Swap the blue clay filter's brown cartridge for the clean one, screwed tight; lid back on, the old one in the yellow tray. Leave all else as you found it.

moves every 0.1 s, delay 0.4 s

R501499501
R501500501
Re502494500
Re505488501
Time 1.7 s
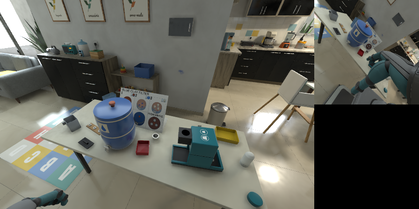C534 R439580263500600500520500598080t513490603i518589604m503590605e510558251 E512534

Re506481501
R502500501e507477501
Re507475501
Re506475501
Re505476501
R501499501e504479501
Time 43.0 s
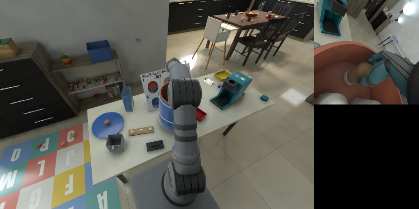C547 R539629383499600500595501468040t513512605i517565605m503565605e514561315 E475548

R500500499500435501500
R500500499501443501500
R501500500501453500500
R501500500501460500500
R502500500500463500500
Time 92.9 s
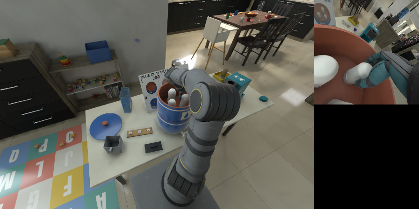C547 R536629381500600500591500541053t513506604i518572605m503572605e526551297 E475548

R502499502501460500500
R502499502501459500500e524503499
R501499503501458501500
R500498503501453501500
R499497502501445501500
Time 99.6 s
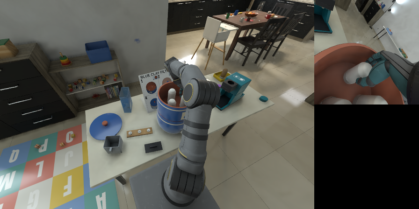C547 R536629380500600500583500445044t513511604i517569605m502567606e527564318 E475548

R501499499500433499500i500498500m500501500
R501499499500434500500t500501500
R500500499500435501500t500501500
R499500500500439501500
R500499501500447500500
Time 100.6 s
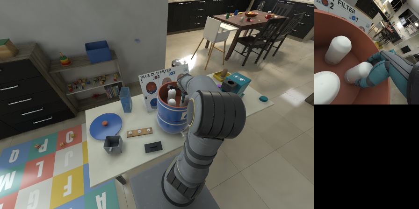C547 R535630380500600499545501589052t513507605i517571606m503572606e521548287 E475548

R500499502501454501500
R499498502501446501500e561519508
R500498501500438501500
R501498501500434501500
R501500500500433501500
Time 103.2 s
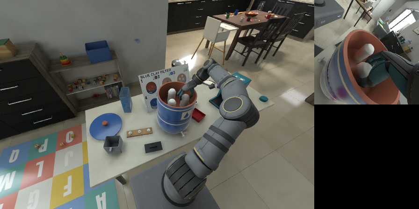C547 R536630381500600500401500487043t512511605i518567605m503565606e558574309 E475548

R499500500500567500500m500489497
R499500500500566500500
R499500500501558500500
R499500500501549500500
R499500500501542500500
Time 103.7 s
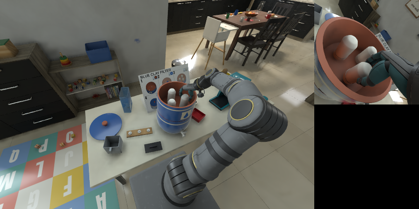C547 R536630381500600500430501571039t511512605i518565605m504564605e548557291 E475548

R498500500500539500500
R498500501500538500500
R498500501500538499500t506531491
R498500501500539499500
R498500501500547499500
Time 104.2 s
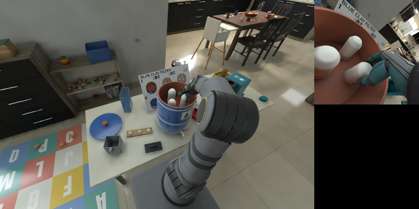C547 R536630381500600499505501600039t511513605i518565605m503564605e525548286 E475548

R498500502501557499500
R499499502501564498500
R499499502501567498500
R499499503500567499500
R499500503500567499500
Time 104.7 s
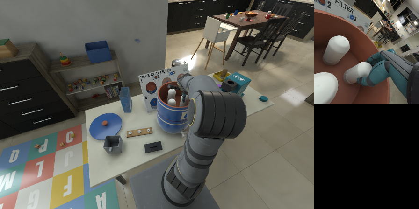C547 R536630380499600499559502581039t512513604i518566605m503564605e522548288 E475548

R499500503500567499500e505533553
R499500502499563499500
R499500502499545499500
hold
R500499502
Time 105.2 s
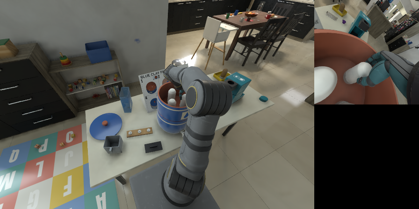C547 R536630380499600500600501498039t511513605i518566605m503564605e525555306 E475548

Rt507531491i499479495
hold
hold
R500500501
hold
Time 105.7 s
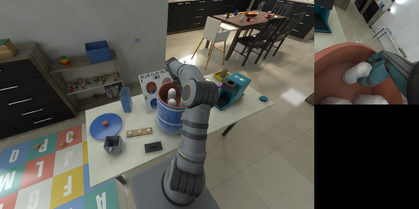C547 R536630380500600500582500443039t511513604i518566605m503564605e526564319 E475548

hold
hold
Rt503519496i500487498m500493498
R501499503500499500500t500503500i500498500m500499500
R501499503500497500500t500499500i500501500m500501500
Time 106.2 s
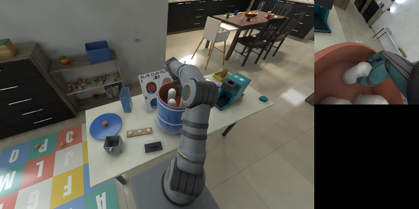C547 R536630380500600500582500443039t513513605i517566605m503564605e526564318 E475548

R500499502500492500500t500499500i500501500m500501500
R500500502500474500500t501498500i500502500m501502500
R500500501500455500500t501498500i500502500m501502500
R500500501500440500500t501493500i500506500m501506500
R500499500500435500500t500496500i500504500m501506499
R500499500500433500500i500501500m501503500
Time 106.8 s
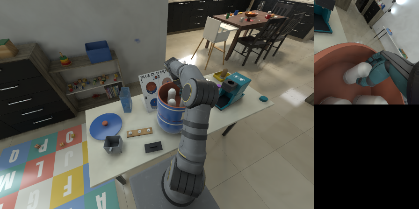C547 R536630380500600500584500445043t512511605i517568605m502566606e526564318 E475548

R501499499500434500500t500501500i500498500
R501499499500434500500m500501500
R499500499500436500500
R500499500501443500500m500499500
R501499501501452500500
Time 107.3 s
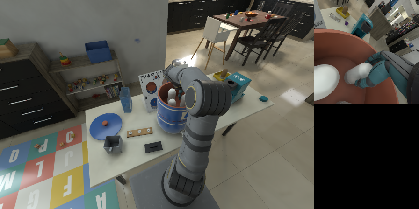C547 R536630381500600500597500522053t513506605i517573605m503571605e524553301 E475548

R502498502501459501500m500499500
R502499502501462501500
R501499502501461500500e518502500
R501499502501460500500
R501498502501457500500
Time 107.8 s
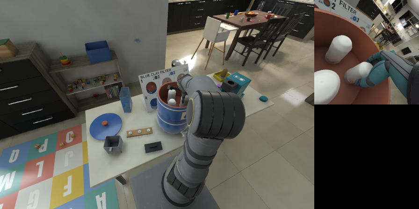C547 R536630380500600499543501590051t513507605i517571605m504571606e521548286 E475548

R499498502501449501500
R499498502501441501500
R500499501500435501500
R501500501500433501500
R501501500500433501500
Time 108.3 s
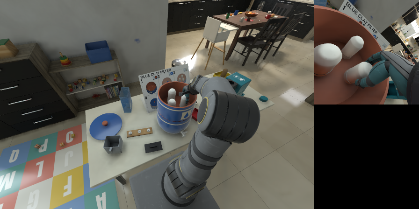C547 R536630380501600499487501599051t513507605i517571605m504571605e529548286 E475548

R501502500499433500500
R500502500499433500500
R500502500499438499500
R500502500499457500500
R500501500
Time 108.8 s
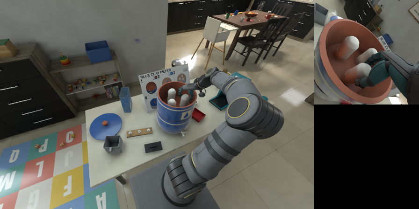C547 R536629381500600501413500549051t513507605i517571605m504571605e552561296 E475548

R500500500499493499500
hold
hold
Rm500499500
R499500500500501500500t500504500i500495500m500495500
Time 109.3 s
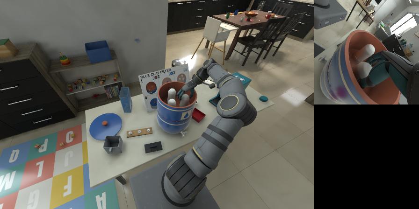C547 R536630381499600500403499475051t513507605i517571605m504571605e556576313 E475548

hold
R500500500500502500500i500495500m500495500
R500500500500502500500t500504500i500498500m500495500
R500500500500504500500t500499500i501500500m500495500
R500500500500510500500t500504499i500497499m500498499
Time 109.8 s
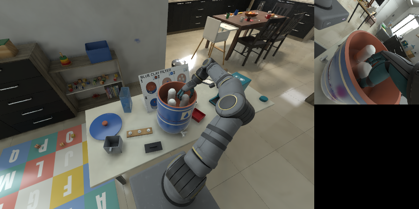C547 R536630381500600500403500475047t513509605i517569605m504569606e556575313 E475548

R500500500500527500500t501516497i500489498m500495498
R500499500500547500500t502528494i499482497m500492497
R500499500500561500500t503530492i499481496m500490497
R500499500500566500500t503531492i499480495m500489497
R500499500500568500500i499480495e466458456
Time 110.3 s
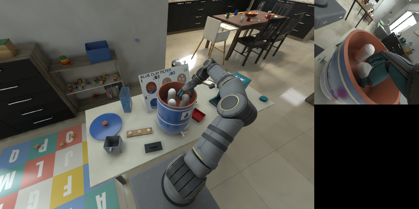C547 R536630381500600500402500483043t513510604i518567605m504565605e556574311 E475548

R499499500500568500500
R499500500500568500500
R500500500500566500500
R500500500500558499500
R499500500501548499500
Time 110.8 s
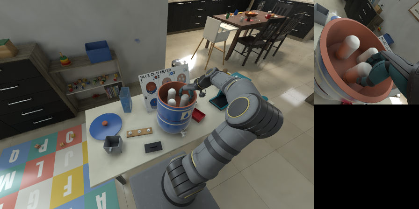C547 R536630381500600500425501566040t512512604i518565605m503563605e550559294 E475548

R499500500501540500500
R499500500501537500500
R498500500500537500500
R498500500500538499500
R499499501500538499500
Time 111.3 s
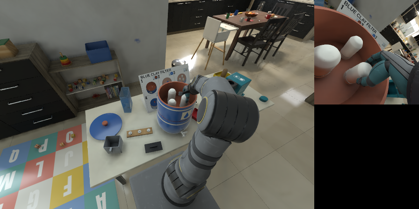C547 R536630381500600499502501600040t512512604i518565605m503564605e527548286 E475548

R499499501500536499500
R499499501500532499500
R499499501500526499500t506530491m501489497
R499499501500521499500
R499499501500517499500
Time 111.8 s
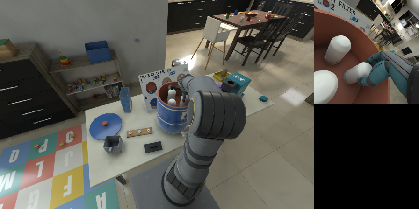C547 R536630380499600500554501584040t511512604i518565605m503564605e521548287 E475548

R499499501500516499500
R499499502500516499500
R499499502500516499500
R499499501500516499500
R499499501500516500500
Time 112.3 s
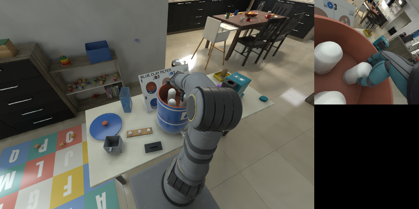C547 R536630380500600500580500561040t512512604i518565605m503564605e522549291 E475548

R499499501499516500500
R499499501499516500500t508530491
R499499501499514500500
R499499501500511500500t510530492i498480495m500488497
R499499501500508500500
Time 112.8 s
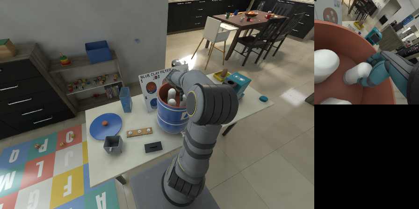C547 R536630380500600501591500541039t510512604i518565605m503564605e523550296 E475548

R499499501500506500500
R499499501500506500500
R499499501500506500500t511531491
R499499501500506500500
R499499501500506500500
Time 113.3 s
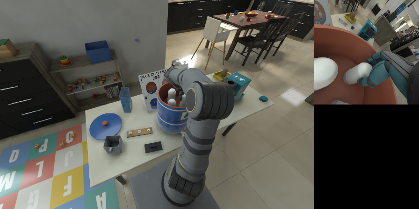C547 R536630381500600500597500525040t510512604i518565605m503565605e524552300 E475548

R499499501500506500500
R500500500500500500500
Rt513531491
hold
hold
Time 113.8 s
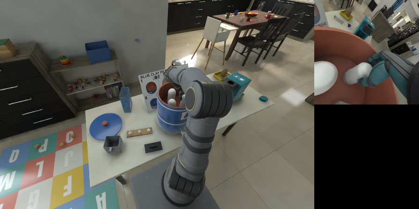C547 R536630381500600500599500517040t509513604i518565605m503565605e524553302 E475548

hold
Rt512530492i499481496
R499500501500501500500t507515498i499491499m500494499
R499500501500500500500t500499500i500501500m500500501
Rm500501500
R500500501500499500500t500499500i500501500m500502500
Rt501498500i500501500m500502499
R500498500500498500500t501497500i500503500m500503500
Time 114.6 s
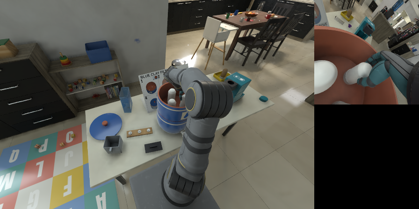C547 R536630380500600500598500520041t510512604i518566605m503565605e524553301 E475548

R500492500500497500500t502494500i500507500m500505500
R500483500500495500500t502497500i500505500m500504500
R500470500499492500500t502499500i500502500
R500458500499490500500t501501500i500498500
R496446501500488500500
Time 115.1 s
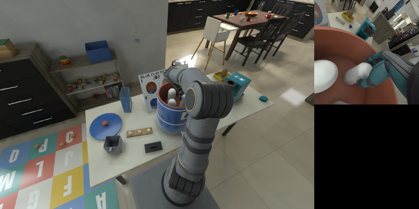C547 R536630381500600501598500522048t510508604i518569605m503568605e524552301 E475548

R489441502500486500500
R472448504500485500500m500499500
R456462505500485500500
R443482506499484500500
R437498505500484500500
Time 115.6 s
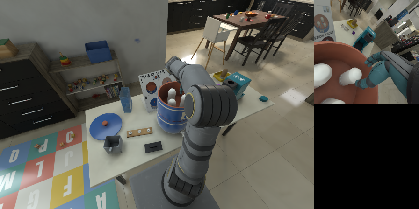C547 R535614381500600500594500535052t512507604i518571605m503572605e522550294 E475548

R435511505500484500500
R435518504500484500500
R436522503500483500500
R436524501500482501500e497506517
R437526500500482501500
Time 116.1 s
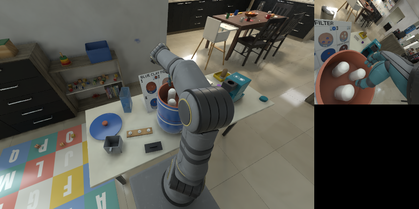C547 R515603382500600500583500555052t512507604i518571605m503571605e518548291 E475548

R437526499500482501500
R437526499500482501500
R437525498500482501500
R438526496500482500500
R438526495500483500500
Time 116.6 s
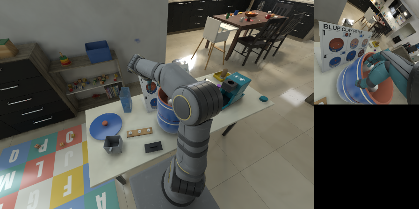C547 R487612383500600500567500575052t512507604i518571605m503571605e516550297 E475548

R438526494500483500500
R438525493500483501500
R438525492500482501500e477521522
R438526491500482501500
R439527490500483501500
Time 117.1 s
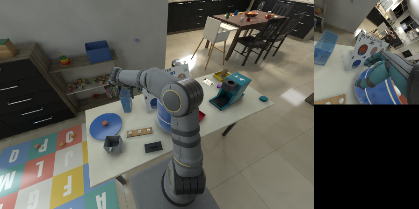C547 R460624381501600500545500589051t512507604i518571605m503571605e510556307 E475548

R439528489500484501500
R441530489501484501500
R443533488501484501500
R446537488501484501500
R451542488500485500500e469536507
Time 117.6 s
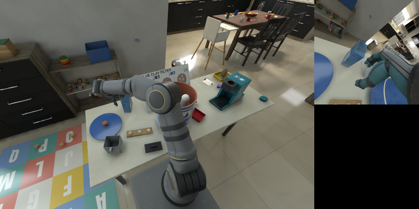C547 R434635377500600499521501598051t512507604i518571605m503571605e499565316 E475548

R457548489500486500500e472538506
R464553490500487501500
R474554493500487501500
R484550496500488501500
R493534499
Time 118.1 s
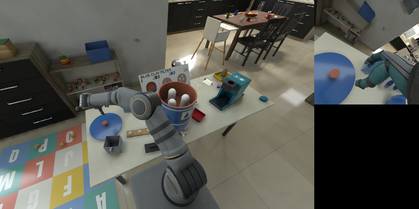C547 R410651372501600500498500600051t512507604i518571605m503571605e485578320 E475548

R499517500501496501500
hold
hold
hold
hold
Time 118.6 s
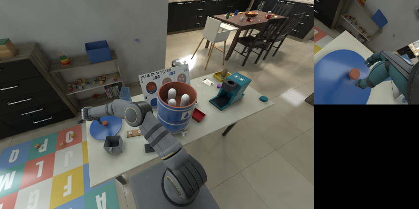C547 R401671369501600500482501598051t512507604i518571605m503571605e477592321 E475548

hold
R501499501
R502499501
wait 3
R500513503t501502500i500499500
R500526506t501506500i500496500m500498500
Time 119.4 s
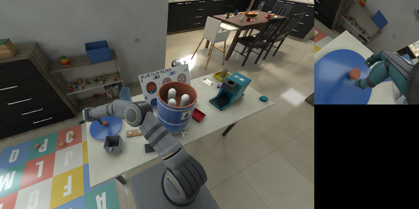C547 R401671370500600500481500598051t512507604i518571605m503571605e477592322 E475548

R500535506t500501500i500499500m500499500
R501533504t500501500
R501526501t500499500
R501520500
hold
R500505501
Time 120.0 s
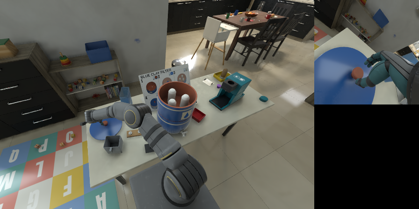C547 R401678371500600500481500598046t513510604i518569605m503570605e475597322 E475548

hold
R501500500
hold
hold
hold
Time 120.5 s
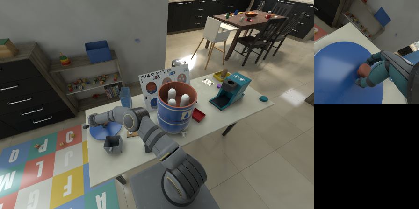C547 R401686371500600500481500598048t513509604i518570605m503570605e474602322 E475548

Rt500505500i500495500m500495500
hold
Rt500505500i500495500m500495500
Rt500504500i500495500m500495500
Rt500504500i500495500m500495500
Rt500504500i500495500m500494500
